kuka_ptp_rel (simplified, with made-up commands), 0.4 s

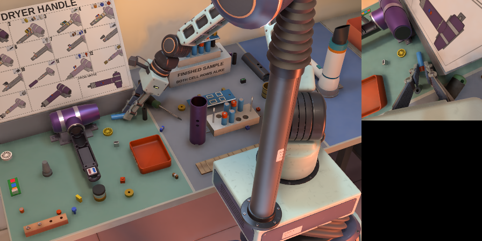R joints 23 64 44 101 -19 17 -62, 550 236 25, 12 54 -83, 98 -20 1, 17. Torso joints 345. Base. Camera -633 562 1125, 67 -29 -68, -39 -92 0

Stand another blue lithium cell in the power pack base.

PTP_REL {A1 -0.94, A2 -1.17, A3 -0.56, A4 -0.17, A5 0.35, A6 0.86, A7 0.88}
GRIP(0.0)
